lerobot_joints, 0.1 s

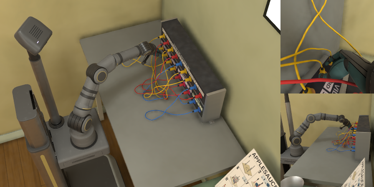R joints -42 37 -26 66 42 36 -103, 626 291 69, 70 -16 -70, 5 98 -18, 18, tips 13 18 105, 13 61 105, 5 36 62. Torso joints 389. Base. Camera 9 -1135 1580, 20 61 -77, 94 -34 -2
{"j1.pos": -42.3, "j2.pos": 37.2, "j3.pos": -26.2, "j4.pos": 66.1, "j5.pos": 41.7, "j6.pos": 35.9, "j7.pos": -103.2, "grip.pos": 22, "thumb_x.pos": 12.7, "thumb_y.pos": 17.9, "thumb_z.pos": 104.6, "index_x.pos": 13.0, "index_y.pos": 60.8, "index_z.pos": 105.2, "middle_x.pos": 5.0, "middle_y.pos": 36.4, "middle_z.pos": 61.9, "t1.pos": 388.6, "forward.pos": 0.0, "left.pos": 0.0, "turn_left.pos": 0.0}

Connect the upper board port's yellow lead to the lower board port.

{"j1.pos": -53.3, "j2.pos": 22.3, "j3.pos": -29.9, "j4.pos": 83.7, "j5.pos": 33.8, "j6.pos": 31.4, "j7.pos": -98.1, "grip.pos": 22, "thumb_x.pos": 13.1, "thumb_y.pos": 17.6, "thumb_z.pos": 104.5, "index_x.pos": 13.1, "index_y.pos": 61.1, "index_z.pos": 105.2, "middle_x.pos": 4.7, "middle_y.pos": 36.8, "middle_z.pos": 61.9, "t1.pos": 388.7, "forward.pos": 0.0, "left.pos": 0.0, "turn_left.pos": 0.0}
